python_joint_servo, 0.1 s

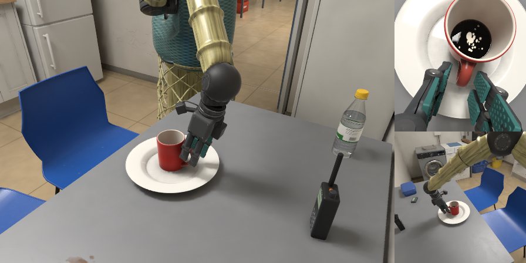R joints 121 -3 0 71 -11 -63 -36, 876 -234 78, -21 -21 -95, -71 70 -1, 36. Torso joints 523. Camera 1512 -395 568, -81 22 -54, 25 97 2
arm.servo_j([2.119, -0.055, -0.003, 1.248, -0.197, -1.099, -0.636])
arm.gripper.move(0.036)
torso.move(0.523)

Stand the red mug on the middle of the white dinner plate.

arm.servo_j([2.121, -0.054, -0.003, 1.247, -0.197, -1.102, -0.637])
arm.gripper.move(0.039)
